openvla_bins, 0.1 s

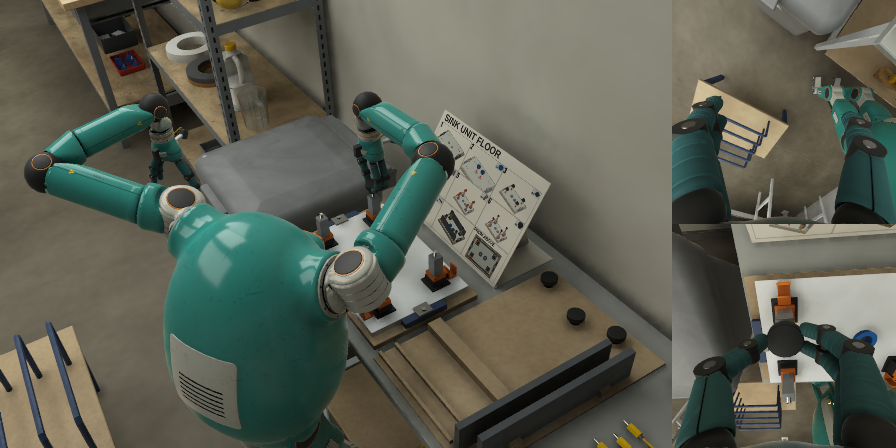R 98 -111 1892, 9 76 64, 48 53 -70, 32, tips 0 -25 145, 12 24 146, -12 25 146. L -423 -105 1885, 9 77 64, 84 29 -47, 126, tips 0 75 145, 12 -74 147, -12 -74 147. Base. Camera 2158, -9 -76 -64

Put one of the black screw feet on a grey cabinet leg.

128 129 129 128 128 128 35 128 128 128 128 128 128 128 128 128 128 128 128 128 128 128 255 128 128 128 128 128 128 128 128 128 128 128 128
